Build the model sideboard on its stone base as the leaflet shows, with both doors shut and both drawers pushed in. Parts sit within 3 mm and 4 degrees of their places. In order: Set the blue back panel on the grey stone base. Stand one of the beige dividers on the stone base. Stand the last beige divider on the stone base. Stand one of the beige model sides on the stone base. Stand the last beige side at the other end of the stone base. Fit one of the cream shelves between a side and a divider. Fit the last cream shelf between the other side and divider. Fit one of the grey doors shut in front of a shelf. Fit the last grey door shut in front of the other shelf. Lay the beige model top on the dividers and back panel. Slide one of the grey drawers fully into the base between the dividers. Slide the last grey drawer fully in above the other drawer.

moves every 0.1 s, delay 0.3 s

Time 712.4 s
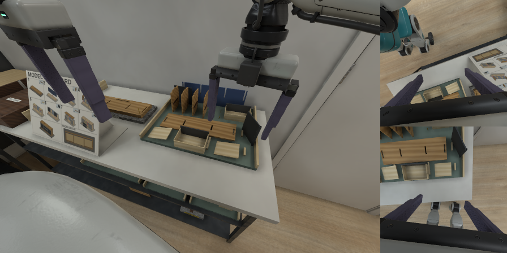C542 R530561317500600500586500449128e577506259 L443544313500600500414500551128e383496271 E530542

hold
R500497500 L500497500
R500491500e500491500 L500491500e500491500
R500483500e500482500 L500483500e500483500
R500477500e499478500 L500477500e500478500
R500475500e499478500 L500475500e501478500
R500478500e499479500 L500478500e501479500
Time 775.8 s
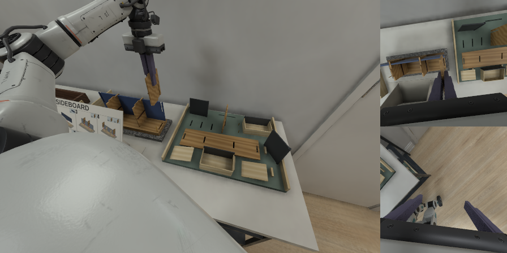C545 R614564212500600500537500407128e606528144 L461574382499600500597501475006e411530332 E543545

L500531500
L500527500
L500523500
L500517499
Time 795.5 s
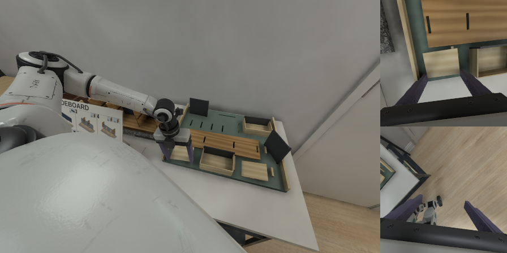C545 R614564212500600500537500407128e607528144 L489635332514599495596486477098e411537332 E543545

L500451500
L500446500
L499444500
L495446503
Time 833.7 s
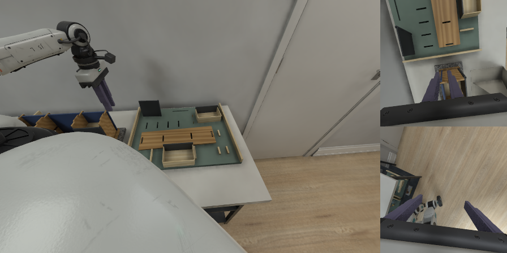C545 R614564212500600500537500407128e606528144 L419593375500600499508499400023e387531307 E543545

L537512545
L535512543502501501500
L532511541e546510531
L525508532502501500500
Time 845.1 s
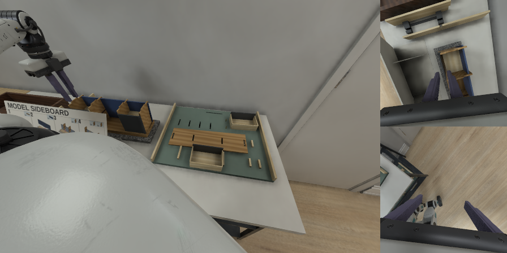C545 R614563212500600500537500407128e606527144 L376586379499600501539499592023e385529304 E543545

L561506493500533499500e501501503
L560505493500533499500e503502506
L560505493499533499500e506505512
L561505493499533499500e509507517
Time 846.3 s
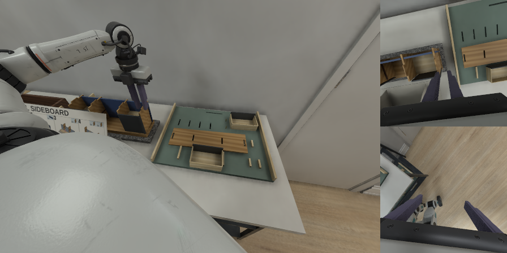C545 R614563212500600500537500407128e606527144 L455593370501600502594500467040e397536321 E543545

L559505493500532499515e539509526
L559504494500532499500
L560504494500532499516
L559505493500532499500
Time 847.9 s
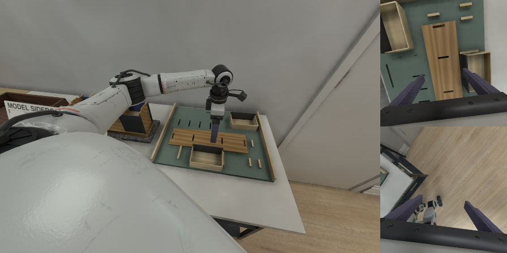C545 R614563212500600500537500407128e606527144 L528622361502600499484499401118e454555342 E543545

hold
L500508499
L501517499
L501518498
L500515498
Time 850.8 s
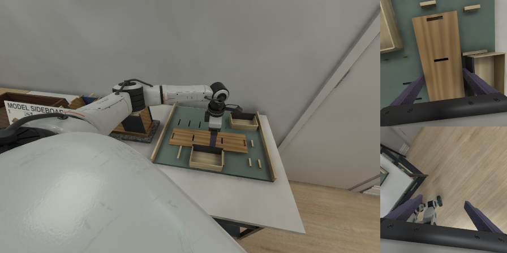C545 R614563212500600500537500407128e606527144 L528635360503600499484500401114e454560341 E543545

L500445500
L500440500
L498439500
L494442500
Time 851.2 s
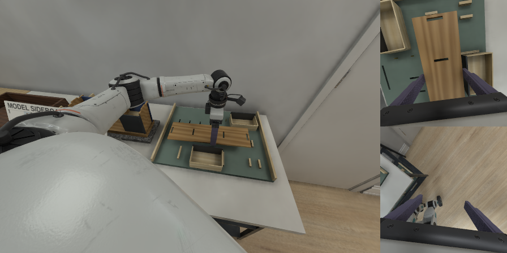C545 R614563212500600500537500407128e606527144 L528618360503600499484500401114e453553343 E543545

L479456501
L462471503
L449486505
L442496505500500501500
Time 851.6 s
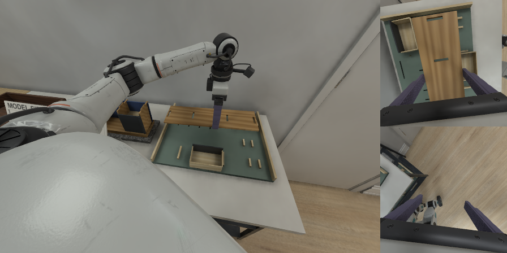C545 R614563212500600500537500407128e606527144 L526592360504600499484500401114e451543344 E543545

L439500505
L438500505
L439499505
L439500505
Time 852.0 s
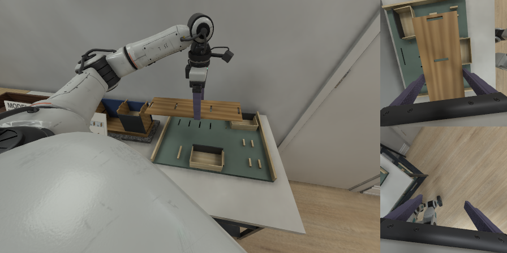C545 R614563212500600500537500407128e606527144 L503587362503600500483501401114e429542340 E543545

L439500505500499502500
L439499504
L439499505
L439500505
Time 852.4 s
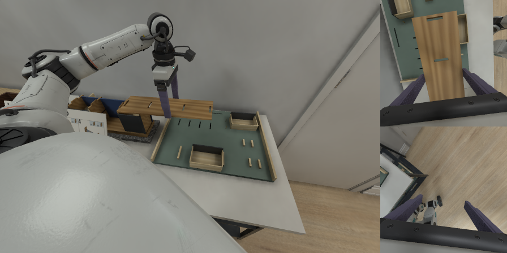C545 R614563212500600500537500407128e606527144 L475587364503600500484500401114e406538329 E543545

L439500505500500501500e472491468
L439499505e477493469
L439499505e482494473
L439499504500500502500
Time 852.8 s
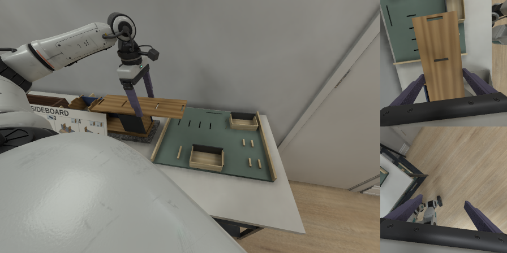C545 R614563212500600500537500407128e606527144 L448587366502600500484500401114e391533314 E543545

L442499505
L448500504
L460500503
L473499502
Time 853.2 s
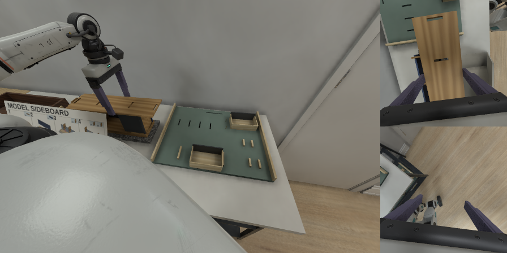C545 R614563212500600500537500407128e607527144 L421587368502600500483500401114e384531302 E543545

L487499501
hold
hold
hold
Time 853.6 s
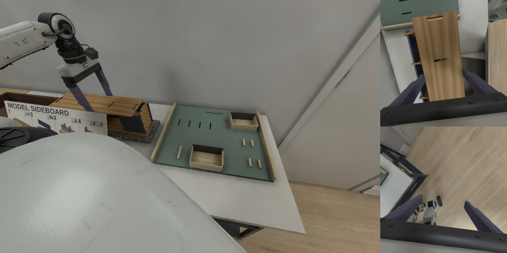C545 R614563212500600500537500407128e607527144 L405587370501600500483500401114e382529298 E543545

hold
hold
L501499500
hold
L501499500
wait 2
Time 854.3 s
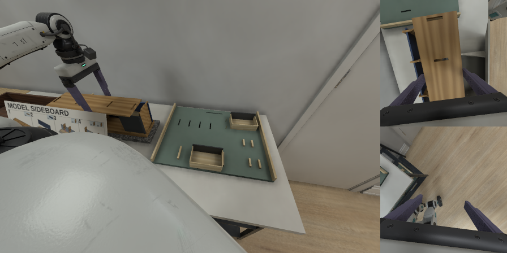C545 R614563212500600500537500407128e606527144 L405587370501600500483500401114e382529299 E543545

L502503511500499501500
L503507522
L504509528500500501500
L504510529
L503510522501500501500
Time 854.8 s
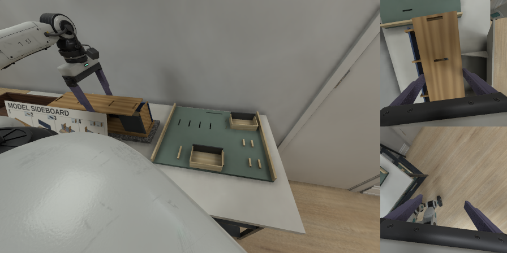C545 R614563212500600500537500407128e606527144 L406588375500600499484500401114e385530303 E543545

L502510515
L501510508
L500510502
L500508500
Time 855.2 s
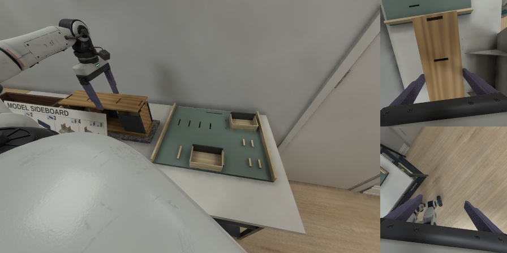C545 R614563212500600500537500407128e606527144 L407593385500600500484500401114e390532312 E543545

L500505499
L500504500
L500503500
L500502500
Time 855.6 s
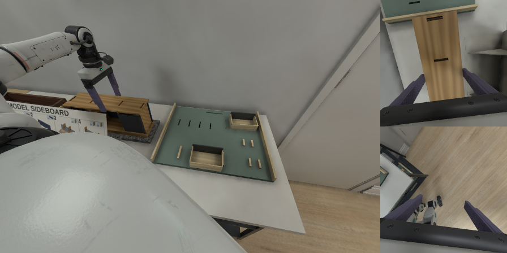C545 R614563212500600500537500407128e607527144 L408597385500600500484500401114e390532312 E543545

hold
hold
L500501500500500500513
hold
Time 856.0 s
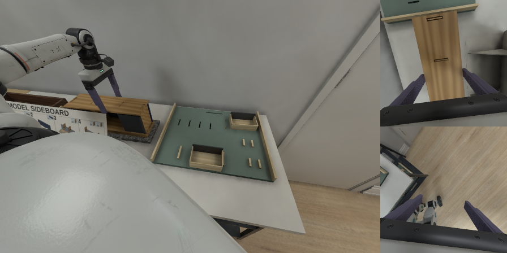C545 R614563212500600500537500407128e606527144 L408598385500600500484500401114e390532312 E543545

hold
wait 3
L500498500
L500491500
L500484500
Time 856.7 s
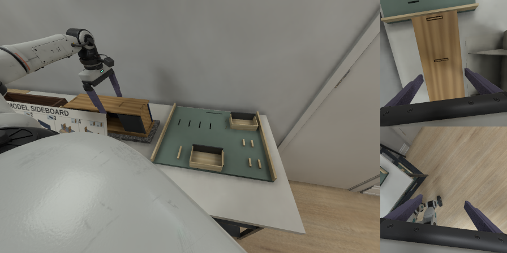C545 R614563212500600500537500407128e606527144 L408598385500600500484500401127e390532312 E543545

L500483500
L501486501500501501500
L508492505500506500500
L516498510500513500500
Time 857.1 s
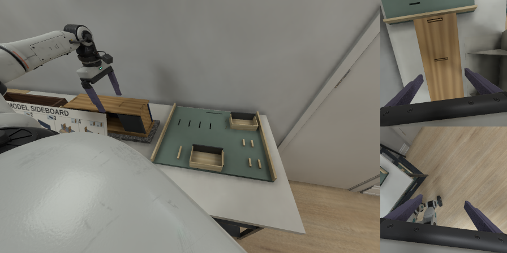C545 R614563212500600500537500407128e606527144 L408594385500600500484500401127e390532312 E543545

L527500517500521500500
L536500522500527500482
L536500522500528500500
L531500519500525500460
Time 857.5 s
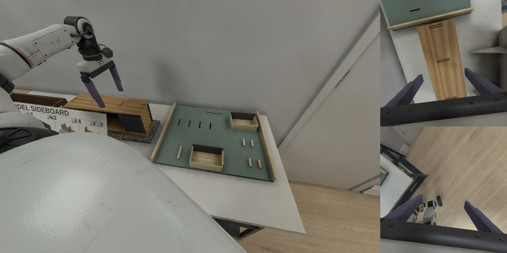C545 R614563212500600500537500407128e607527144 L413591388500600500470500405127e394534318 E543545

L525500516501520501460
L521500514501516500460
L519501512500515500460e516501512
L518502511500515500460
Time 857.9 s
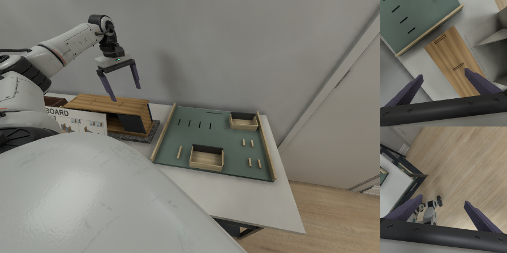C545 R614563212500600500537500407128e606527144 L427591397500600500435500424108e405538328 E543545

L516504510501515500468
L514509509501514500482
L512519508500510500500
L511530507500505500500
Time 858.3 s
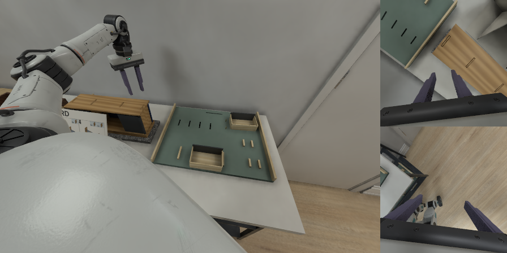C545 R614564212500600500537500407128e606528144 L436592403500600500419500442028e413540333 E543545

L507539504
L502542501
L500534500
L500523500
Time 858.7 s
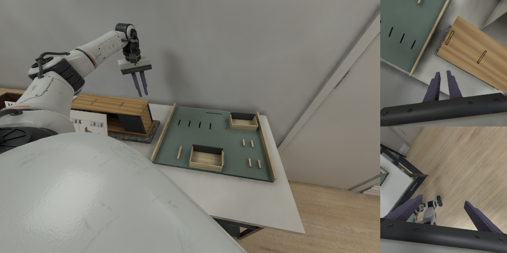C545 R614564212500600500537500407128e606528144 L441602406500600500412500453020e416543335 E543545

L500511500
L500503500
hold
hold
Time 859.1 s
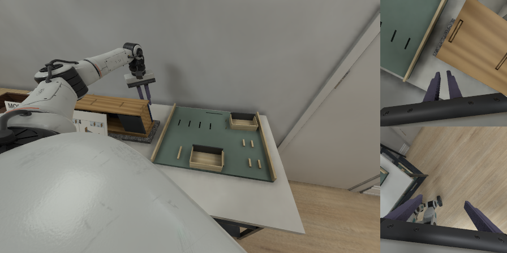C545 R614564212500600500537500407128e606528144 L441615406500600500412500453020e416546335 E543545

hold
B500500499
B500500493
B500500481
R500500499 L501500500 B500500468
L502500500 B500500456
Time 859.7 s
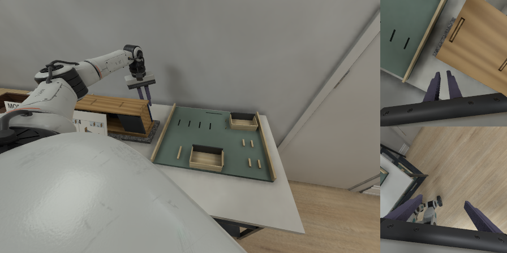C545 R614564212500600500537500407128e607528144 L441616406500600500412500452020e416546335 E543545

B500500446
R500500499 L501499500 B500500437
B500500431
L501500500500501500500 B500500428
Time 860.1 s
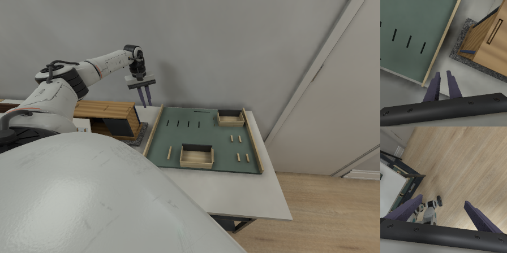C545 R614564212500600500537500407128e606528144 L442616406500600500412500452020e416546335 E543545

B500500428
R500500500 B500500429
B500500433
B500500440
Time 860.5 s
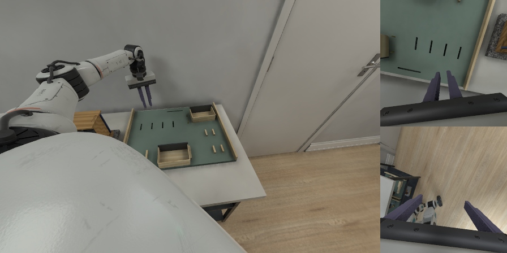C545 R614564211500600500537500407128e606528144 L442616406500600500412500453020e417546335 E543545

B500500449
L499500500 B500500459
R500500501 B500500471
L498500500 B500500484
